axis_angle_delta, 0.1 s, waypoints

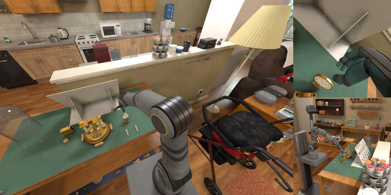R 503 118 120, -1 1 -100, 100 9 -1, 19, tips 13 24 105, 20 55 105, 5 55 105. Base. Camera 17 128 659, 68 -27 -68, -37 -93 0

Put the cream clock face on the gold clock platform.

position: 0.2 -0.6 -1.5; rotation: -0.17 -0.17 -0.97 0.9; gripper: 1.9; thumb: 0.0 0.0 0.0; index: 0.0 0.0 0.0; middle: 0.0 0.0 0.0
base: 0.0 -0.1 0.0
